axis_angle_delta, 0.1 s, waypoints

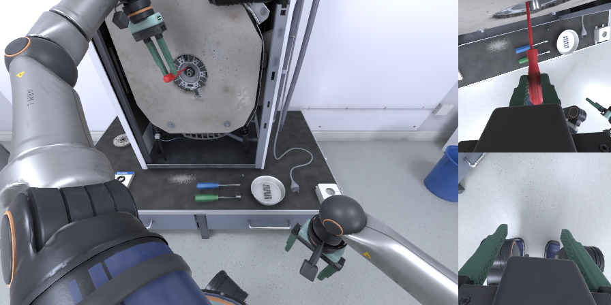R 345 39 222, 0 0 -100, 0 -100 0, 80. L 384 592 525, 19 -21 -96, 58 -77 28, 18. Head 45 44. Camera 98 58 753, 51 51 -69, 71 -71 0

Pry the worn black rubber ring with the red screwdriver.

left position: -0.3 0.4 0.3; rotation: -0.52 0.47 -0.72 3.6; gripper: 0.0
head: -0.2 0.0
